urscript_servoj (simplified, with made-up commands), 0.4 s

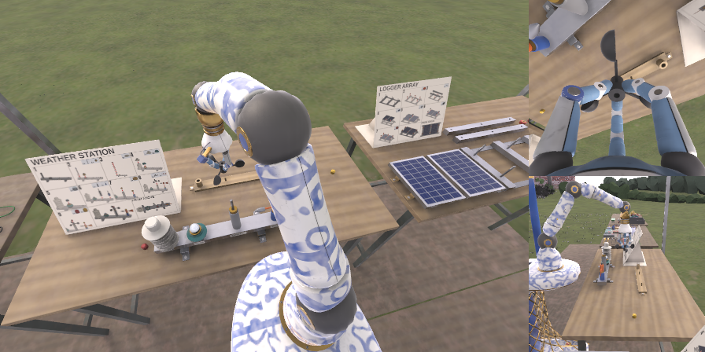R joints -22 26 -6 89 3 64 -12, 526 152 227, 1 0 -100, 88 47 1, 17, tips 0 -16 146, 14 9 146, -14 9 146. Torso joints 587. Base. Head -14 50. Camera 14 132 757, 62 -16 -77, -25 -97 0
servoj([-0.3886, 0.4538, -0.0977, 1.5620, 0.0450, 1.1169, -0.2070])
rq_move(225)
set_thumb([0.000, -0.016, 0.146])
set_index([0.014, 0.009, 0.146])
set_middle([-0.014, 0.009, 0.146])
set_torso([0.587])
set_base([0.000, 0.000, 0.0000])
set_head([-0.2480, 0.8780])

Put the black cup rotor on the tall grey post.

servoj([-0.4502, 0.1716, -0.0807, 1.8365, 0.0126, 1.1342, -0.1233])
rq_move(251)
set_thumb([0.000, 0.001, 0.137])
set_index([-0.007, -0.003, 0.133])
set_middle([0.005, -0.003, 0.133])
set_head([-0.2454, 0.8786])
